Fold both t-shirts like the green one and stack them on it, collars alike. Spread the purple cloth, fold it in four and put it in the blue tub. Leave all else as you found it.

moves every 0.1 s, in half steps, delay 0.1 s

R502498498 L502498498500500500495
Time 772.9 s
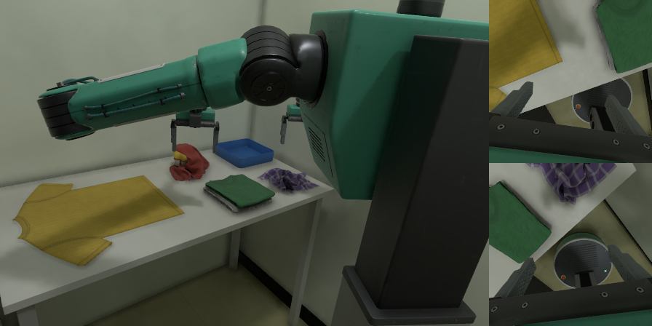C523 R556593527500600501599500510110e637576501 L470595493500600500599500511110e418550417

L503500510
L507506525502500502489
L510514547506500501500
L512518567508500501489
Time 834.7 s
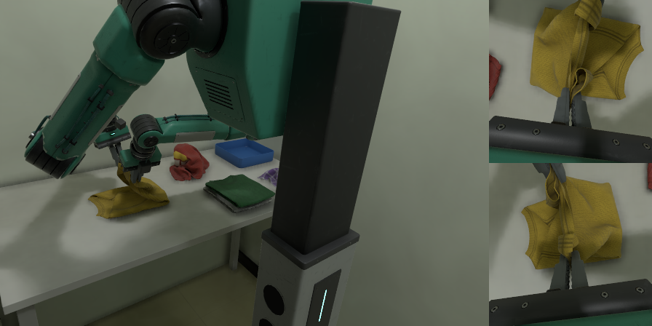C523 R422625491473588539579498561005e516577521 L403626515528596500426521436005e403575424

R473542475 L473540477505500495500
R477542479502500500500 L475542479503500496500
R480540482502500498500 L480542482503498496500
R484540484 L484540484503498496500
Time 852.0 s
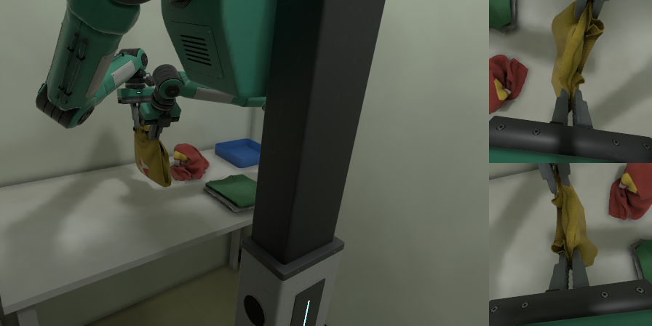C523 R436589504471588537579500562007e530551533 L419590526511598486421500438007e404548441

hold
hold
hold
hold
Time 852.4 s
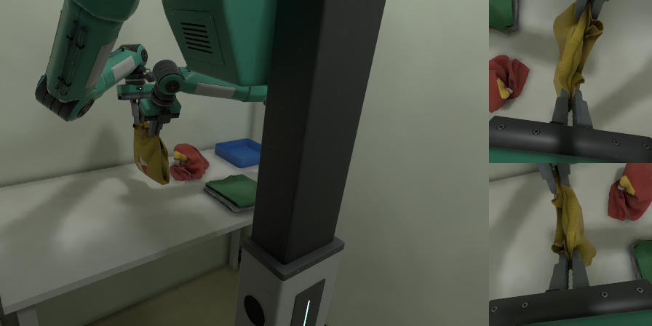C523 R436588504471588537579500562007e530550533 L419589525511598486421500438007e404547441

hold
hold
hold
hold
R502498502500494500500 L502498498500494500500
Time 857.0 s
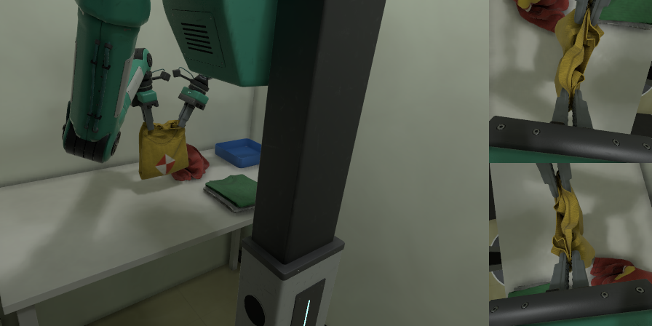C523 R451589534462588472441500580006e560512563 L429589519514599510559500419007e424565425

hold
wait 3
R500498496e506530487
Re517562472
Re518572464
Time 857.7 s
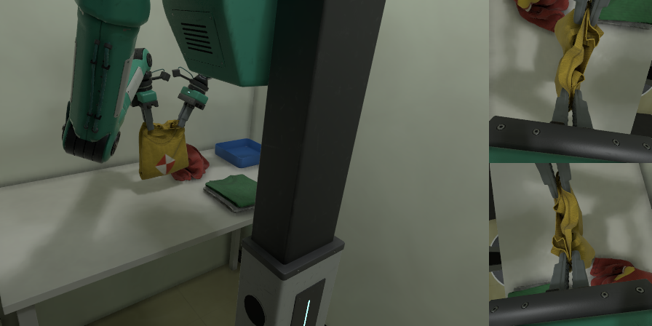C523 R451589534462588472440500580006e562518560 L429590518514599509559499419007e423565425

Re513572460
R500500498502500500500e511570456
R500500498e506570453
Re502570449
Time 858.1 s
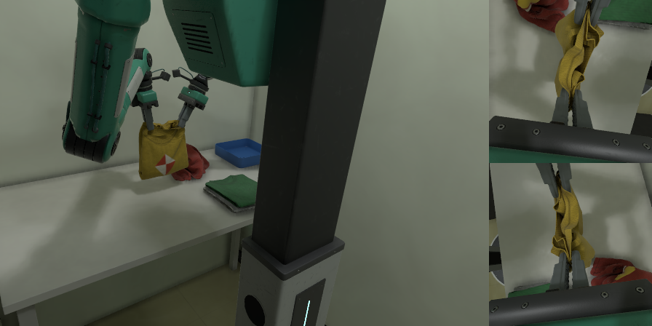C523 R451589534462588472441500580006e564530554 L429589518514599510559500419007e423565425

Re497570446
Re493568440
Re488566437
Re484564433
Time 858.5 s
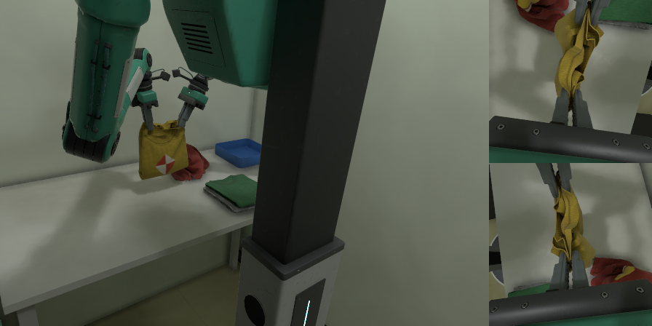C523 R451589534462588472441500580006e564548538 L429589518514599510559500419007e423565425

Re477562430
Re471558427
Re464556424
Re458550421
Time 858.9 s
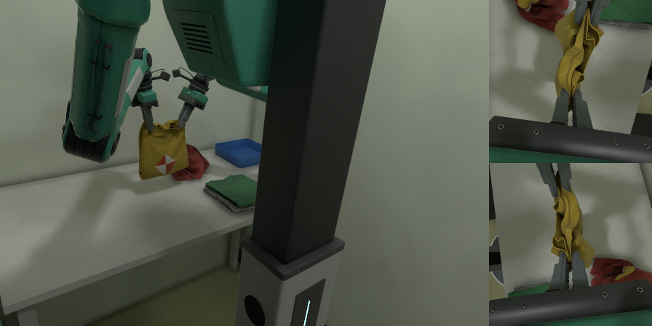C523 R451589534462588472441500580006e561558527 L429589518514599510559499419007e423565425

R502498498e454544421
Re457532431
hold
hold
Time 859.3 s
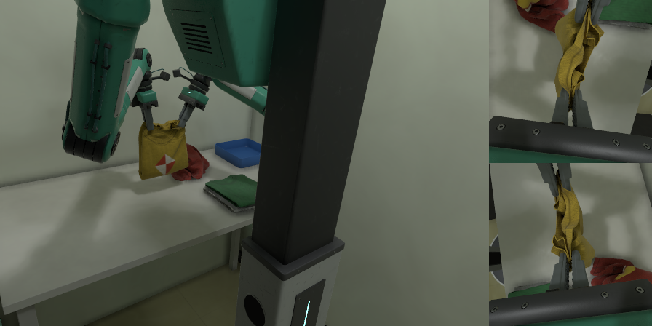C523 R451589534462588472441500580006e552568509 L429589518514599510559500419007e423565425

hold
hold
hold
R500498496
hold
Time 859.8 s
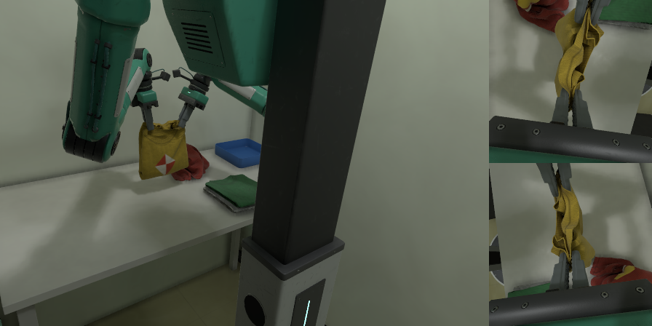C523 R451589534462588472441500580006e552568509 L429590519514599510559499419007e423565425

R502498498 L502498498
R512498502 L512498502502498500500
R525498507 L525498507
R540498511 L540496511
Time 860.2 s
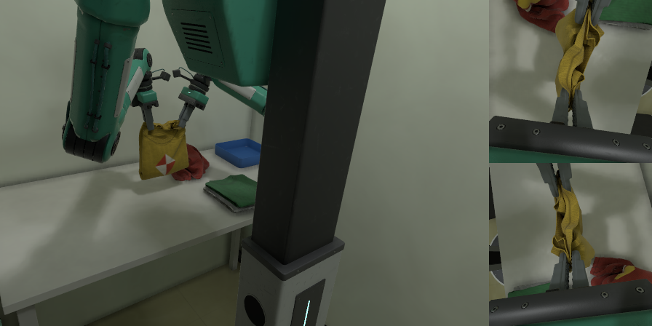C523 R452589535462588472441500580006e554568509 L431590519514598510559500420007e425565425

R550498516500498500500e532500502 L550496514
R559498517 L558498515500498502500
R562500516 L562498514
R562498514500498498500 L564498512500498500500
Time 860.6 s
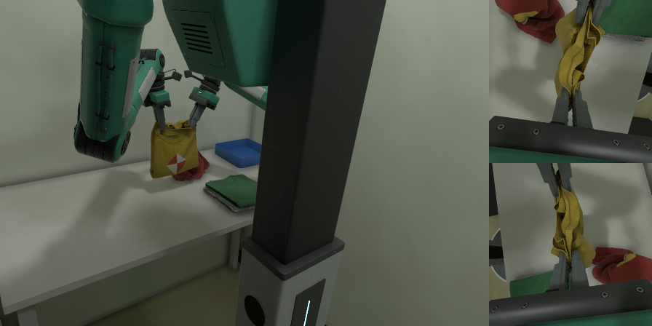C523 R461589538462588472440500580006e561568509 L440589522514599511560500420007e429566429

R562498509 L562498509
R561498507500498500500 L561498507500498500500
R559500505 L561498505
R559498503500498500500e545494490 L559498501502498500500
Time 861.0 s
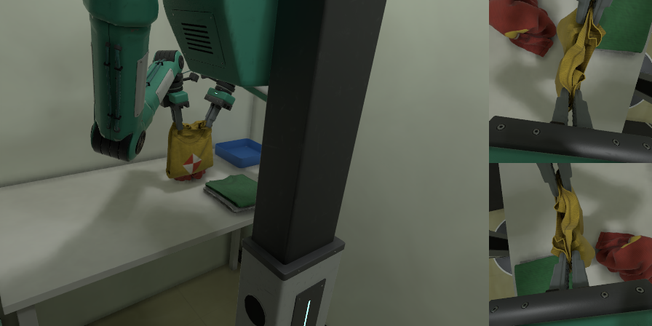C523 R477589541462588471439500579006e575566509 L455589525513599510561500421007e438566433

R558498499e543494489 L556498497
R556498495500498498500e545490488 L556496495
R554498493e545488488 L556498493e521498507
R553498491500498500500e545488486 L553498491500498498500e505496507
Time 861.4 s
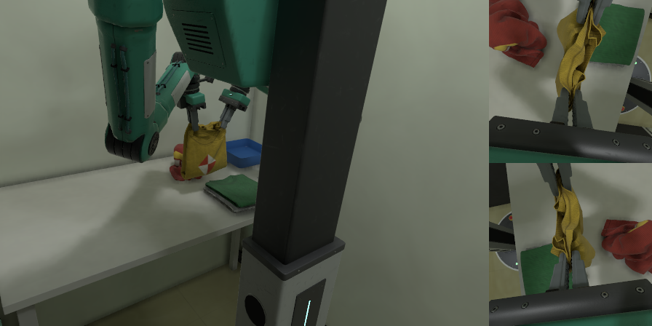C523 R489589542463588471439500579006e585564506 L468589525513599511562501421007e444566433

R551498490 L551498490e505498505
R549498488 L549498488e503498506
R548500484 L550498484e497498506
R548500480 L548500480e500500502
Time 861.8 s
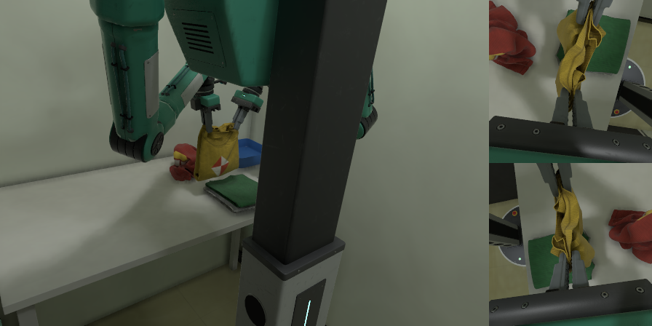C523 R500589540463588471438500579006e595561501 L479590524513598511562500422007e444566434

R548500478 L548500478e502500502
R549502476 L549502476e498498502
R551502474 L549504472e504500500
R551504470 L551504470e509502495
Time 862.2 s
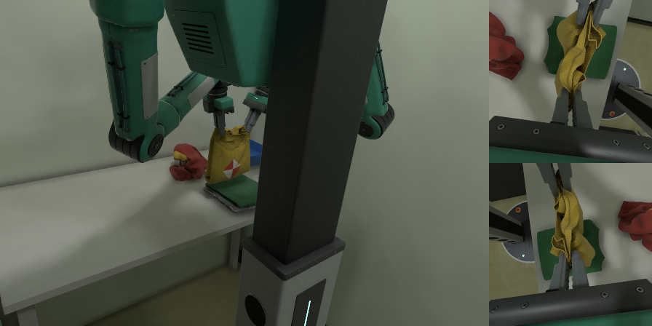C523 R511590536463588471438500579006e606558494 L490590519513598511562500422007e445566434

R550504468 L550504468e500500500
R550506464 L550506466e500502498
R550506462 L548506462
R546506462 L546506462
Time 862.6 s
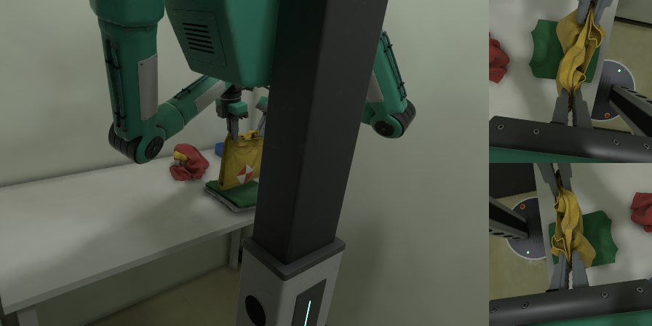C523 R522591529463588471438500579006e616553485 L501592513513598511562500422007e446567433

R542504463 L542504463
R532504468 L534504468
R525504475 L523504475
R512500486 L512502486
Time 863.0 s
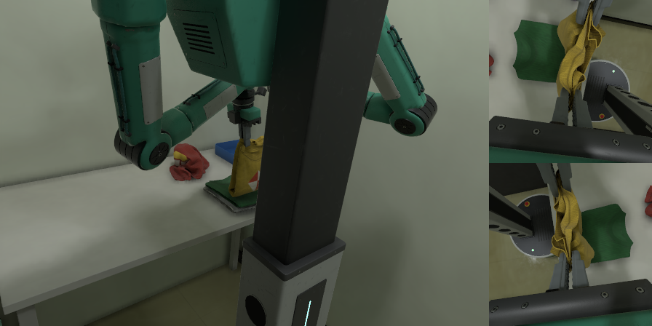C523 R531593522463588471438500579006e622548477 L510593506513598511562500422007e450569429

R503498494 L503500494
hold
hold
hold
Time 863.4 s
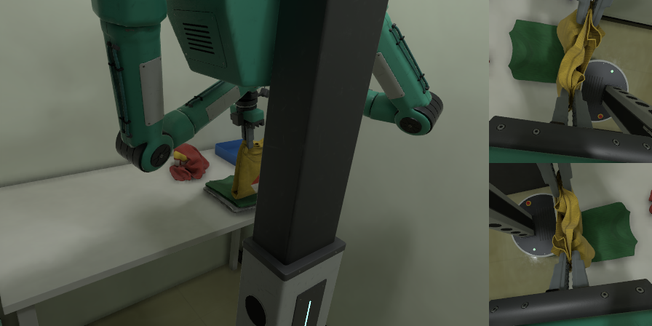C523 R532593521463588471438500579006e623548477 L511594505514598511562500422007e450569429

hold
hold
hold
hold
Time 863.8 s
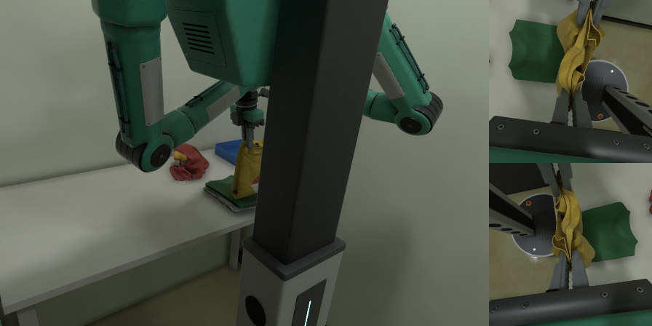C523 R532593521463588471438500579006e623548477 L511594505514598511562500422007e450569429

hold
hold
hold
hold
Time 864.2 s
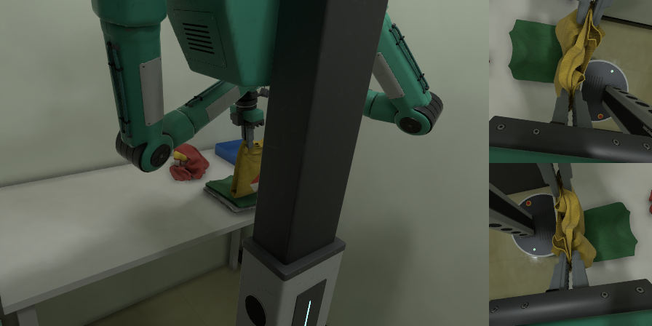C523 R532593521463588471438500579006e623548477 L511594505514598511562500422007e450569429

hold
hold
hold
hold
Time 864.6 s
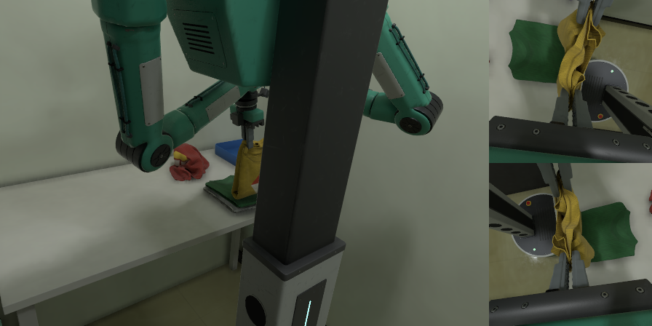C523 R532593521463588471438500579006e623548477 L511594505514598511562500422007e450569429

hold
hold
hold
hold
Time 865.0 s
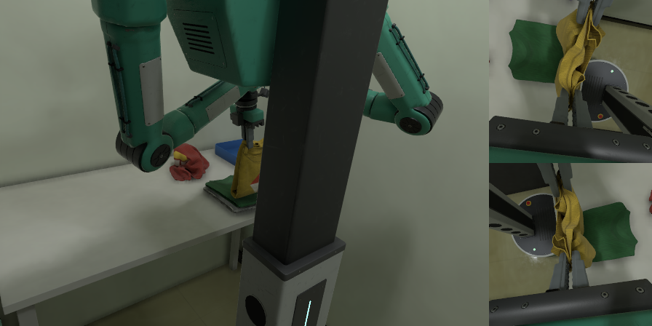C523 R532593521463588471438500579006e623548477 L511594505514598511562500422007e450569429

hold
hold
hold
hold
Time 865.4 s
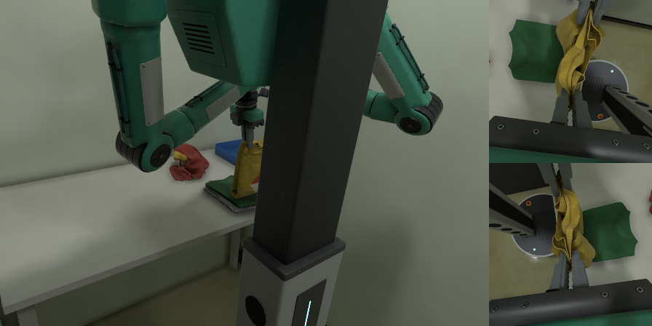C523 R532593521463588471438500579006e623548477 L511594505514598511562500422007e450569429

hold
hold
hold
hold
hold
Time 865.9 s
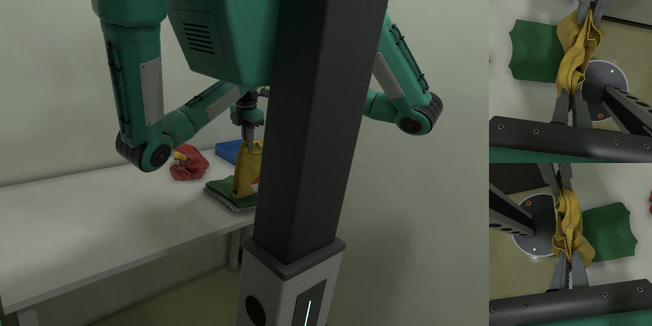C523 R532593521463588471438500579006e623548477 L511594505514598511562500422007e450569429

hold
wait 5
R501500492502500500500 L501498492502500502500
R504502487504502501500 L504500487504500503500
R506502481506502503500e506496463 L506502481504498503500
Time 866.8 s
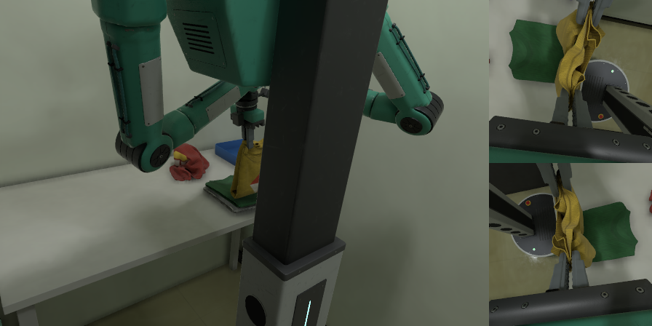C523 R532593520462588472439499579006e624547475 L511594504512598512562502422007e450569428

R509504477507502505500 L507504477507498505500
R509504475507504505500 L509504475509498505500
R509506475507504505500 L509506473507498505500
R509506475507504505500 L509506475507500505500
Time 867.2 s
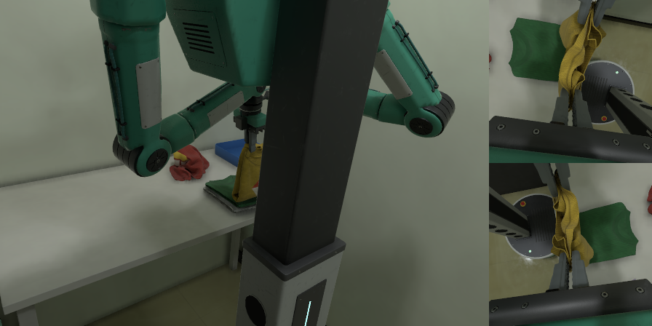C523 R534594516459588477441494580006e625546467 L513595500509598517563507423007e450570425

R507504477507504505500 L507504477507500505500
R506502483506504503500 L506502481507498505500
R504504487504502501500 L504504485
R501508494504502501500 L501508492502500502500
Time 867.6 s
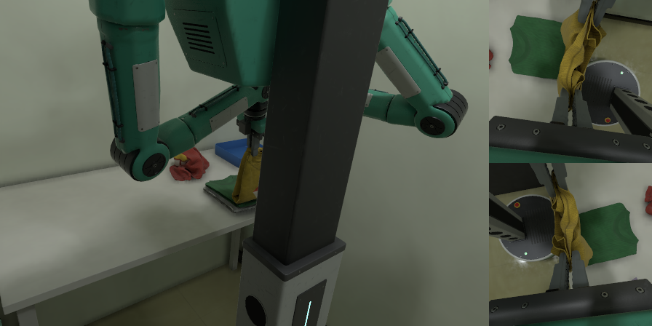C523 R535596512455588482443488582006e627543458 L514596496505598521563514424007e450571422

R498516498 L498516498502500502500
R495522505502502502500 L493524505504500503500
R491526509504502503500 L489528509504498503500
R486526514504502503500e481518496 L486526514504498503500
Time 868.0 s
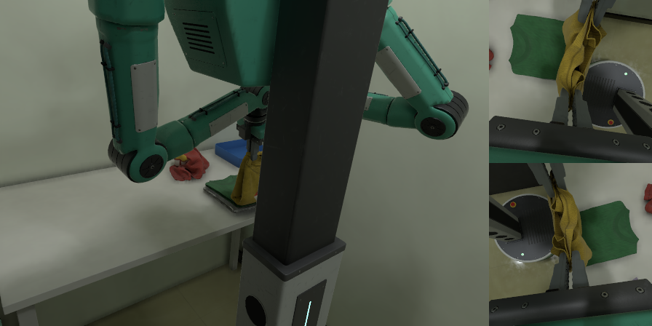C523 R534601514453587485445485582006e625544456 L513601497503597524563517424007e448572421

R482524518504502503500e478524501 L484524518504500503500
R479522525506504503500 L479522523507500505500
R477522527506504503500 L477520529507498505500
R477520527504502503500 L477518529506498503500
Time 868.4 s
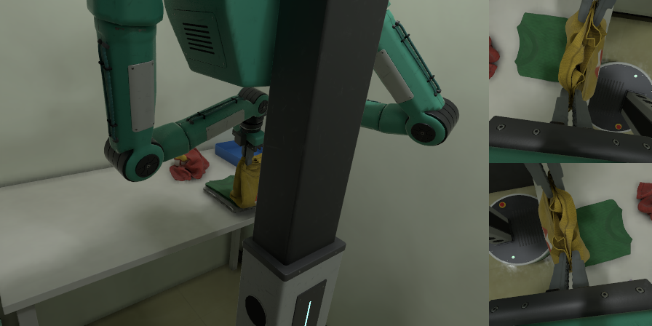C523 R530606519451586489447481583006e621549457 L509606502499596528563522426007e446571422

R477520527504502503500 L477520527506498503500
R479520527506504503500 L477520525504498503500
R479520525506504503500 L479522525504500503500
R479522523504504503500 L479522525506500503500
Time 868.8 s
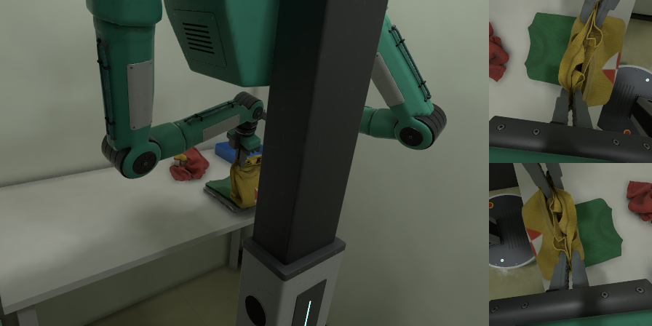C523 R526610524449586492449477583006e617552460 L505611508497595530563525427007e445571423

R479522523504502503500e475520507 L479522523506498503500
R479522525507502505500e472520505 L479522523504498503500
R481522525506504503500 L479522523504500503500
R481524523504504503500 L479522525507500505500
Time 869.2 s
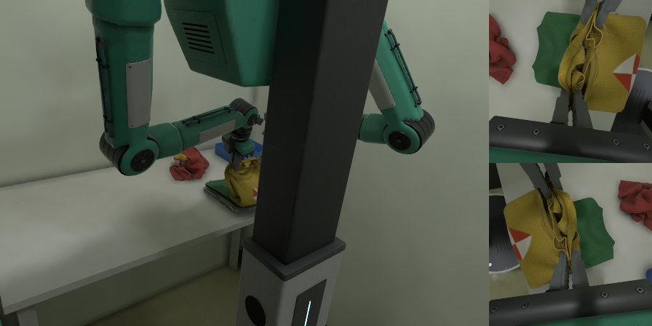C523 R521616531446584497452473583006e611558462 L500617514494594534563530428007e443570425

R481524523504502503500 L479524523507498505500
R479524523506502503500 L481524523504498503500
R481524523506504503500 L481524523504500503500
R481524523504504503500 L481524523506500503500
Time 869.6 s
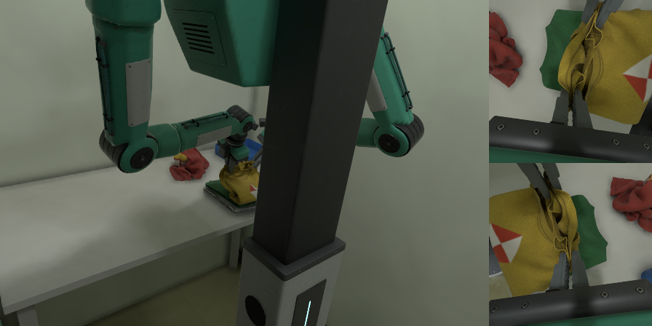C523 R517621536444583500454469583006e607560464 L496622519491592537563534430007e442569427

R481524523504504503500 L481524523506498503500
R481524523506504503500e472518505 L481524523506498503500
R483524522506504503500e472516503 L481524523507498505500
R483522522506504503500e475514507 L482524520
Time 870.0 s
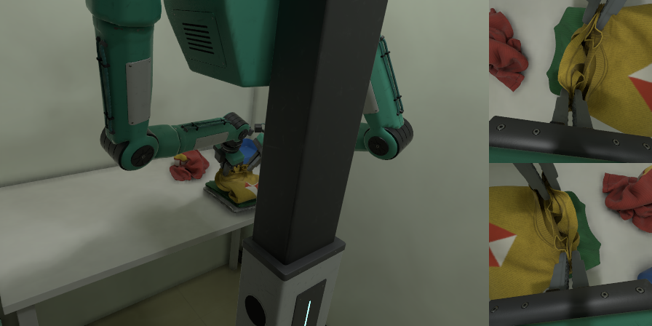C523 R513627541442581504457465584006e602563466 L491628525488590541562539432007e442568428

R484522518504502503500e479510509 L484520518504500503500
R488518514504502503500 L486516514504500503500
R491512509 L491512509504500503500
R494506503502502502500 L494506503
